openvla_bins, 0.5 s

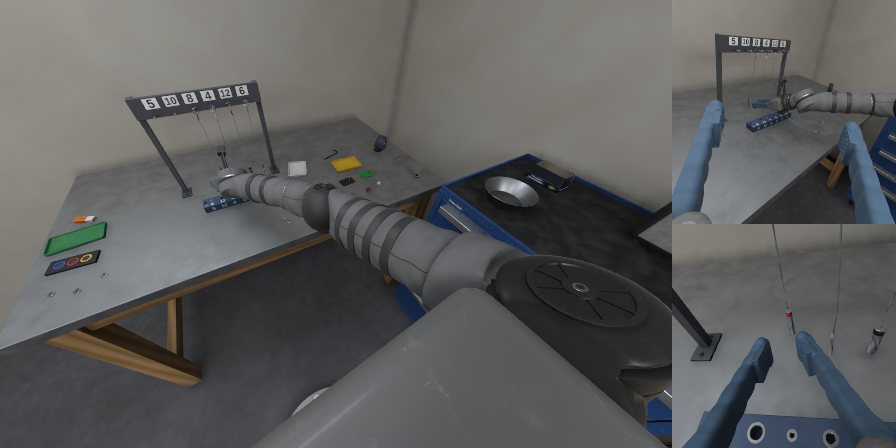R -426 -179 846, -54 -25 81, 81 -43 40, 26. L -530 43 294, 34 -62 70, 94 25 -24, 124. Camera 566, 0 -68 -73

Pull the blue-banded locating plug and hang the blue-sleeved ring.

174 137 101 124 123 120 48 128 128 128 128 128 128 255
